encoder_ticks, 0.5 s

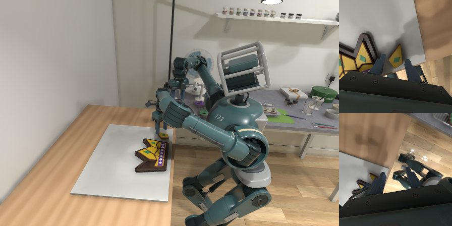R joints 145 62 -108 126 -51 100 -56, 290 -235 172, 0 0 -100, -87 -50 0, 54. L joints 117 -1 -104 90 -62 78 44, 377 -85 57, 0 1 -100, -64 -77 0, 52. Torso joints 267. Base. Camera 383 867 695, -4 -87 -49, -100 2 6
3696,2748,824,3485,1467,3189,1414,54,3381,2040,867,3067,1343,2935,2552,52,267,0,0,2048

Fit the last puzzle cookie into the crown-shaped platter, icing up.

3696,2748,824,3484,1467,3189,1414,54,3374,2033,863,3068,1337,2926,2558,52,267,0,0,2048
